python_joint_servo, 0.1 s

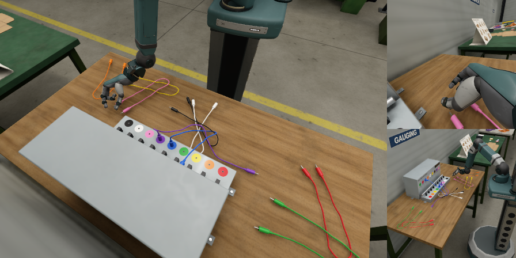R joints 37 60 107 -46 64, 583 -355 872, 76 9 -64, 12 -99 0, 17, tips 15 25 124, 15 69 125, 6 44 74. Torso joints 709. Camera 929 135 1447, -51 -20 -83, -35 94 -1
arm.servo_j([0.654, 1.045, 1.860, -0.797, 1.112])
arm.gripper.move(0.017)
arm.move_thumb(0.015, 0.025, 0.124)
arm.move_index(0.015, 0.069, 0.125)
arm.move_middle(0.006, 0.044, 0.074)
torso.move(0.709)

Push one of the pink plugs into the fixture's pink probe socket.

arm.servo_j([0.654, 1.048, 1.877, -0.824, 1.117])
arm.gripper.move(0.016)
arm.move_thumb(0.015, 0.026, 0.124)
arm.move_index(0.015, 0.067, 0.125)
arm.move_middle(0.006, 0.043, 0.074)
